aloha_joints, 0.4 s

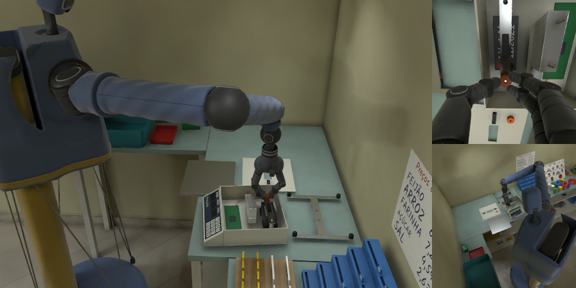R joints 107 60 -127 107 -66 1 -18, 686 -474 88, 1 0 -100, -88 47 -1, 11, tips 0 -17 176, 15 17 177, -15 16 177. Torso joints 748. Base. Camera -79 -1553 1048, 39 78 -49, 89 -45 -1
[1.866, 1.051, -2.218, 1.862, -1.154, 0.019, -0.310, 0.08, 0.000, -0.017, 0.176, 0.015, 0.017, 0.177, -0.015, 0.016, 0.177, 0.748, 0.000, 0.000, 0.000]

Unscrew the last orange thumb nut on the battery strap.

[1.917, 1.029, -2.296, 1.868, -1.113, 0.037, -1.088, 0.05, 0.000, -0.014, 0.174, 0.015, 0.016, 0.176, -0.015, 0.016, 0.178, 0.746, 0.000, 0.000, 0.000]
